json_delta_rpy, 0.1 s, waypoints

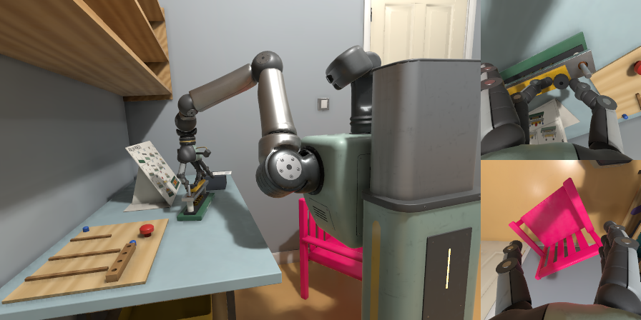R 485 -430 134, 0 0 -100, 0 100 0, 126, tips 0 -75 145, 23 74 147, 0 74 147, -23 74 147. L 418 444 121, 0 0 -100, -67 75 0, 26, tips 0 23 145, 23 -99 133, 0 -21 146, -23 -101 131. Base. Camera -491 492 338, 95 -26 -15, -27 -96 -6

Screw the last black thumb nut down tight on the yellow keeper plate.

{"right": {"position": {"x": 0.1, "y": 0.5, "z": 0.2}, "rotation": {"roll": 0.0, "pitch": -0.1, "yaw": 0.0}}, "left": {"position": {"x": 0.1, "y": -0.5, "z": -0.2}, "rotation": {"roll": 0.0, "pitch": 0.1, "yaw": -4.5}, "grip": 0.04, "thumb": {"thumb_x": 0.0, "thumb_y": -19.4, "thumb_z": -7.1}, "index": {"index_x": 0.0, "index_y": 3.4, "index_z": 2.3}, "middle": {"middle_x": 0.0, "middle_y": 28.3, "middle_z": -12.3}, "ring": {"ring_x": 0.0, "ring_y": 5.4, "ring_z": 4.3}}, "base": {"forward": -0.4, "left": 0.0, "turn_left": 0.0}}
